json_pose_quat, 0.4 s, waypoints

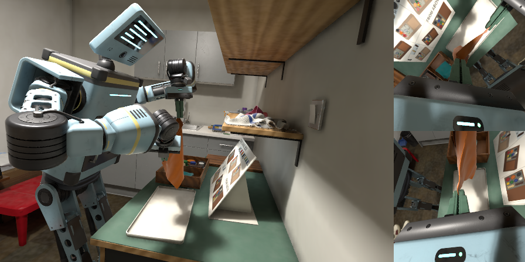R 369 -91 1028, -18 70 -69, 97 25 0, 2. L 377 55 1179, 16 -10 -98, -87 -49 -9, 2. Base. Camera 613 -847 1259, -17 97 -15, 98 18 9
{"right": {"position": [0.369, -0.091, 1.028], "rotation": [0.309, -0.563, -0.728, -0.240], "gripper": 0.002}, "left": {"position": [0.377, 0.055, 1.179], "rotation": [0.005, 0.859, -0.503, 0.095], "gripper": 0.002}, "base": [0.000, 0.000, 0.000]}

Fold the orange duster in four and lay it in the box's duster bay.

{"right": {"position": [0.360, -0.128, 1.053], "rotation": [0.209, -0.614, -0.741, -0.176], "gripper": 0.000}, "left": {"position": [0.363, 0.053, 1.159], "rotation": [-0.009, 0.845, -0.525, 0.095], "gripper": 0.006}}
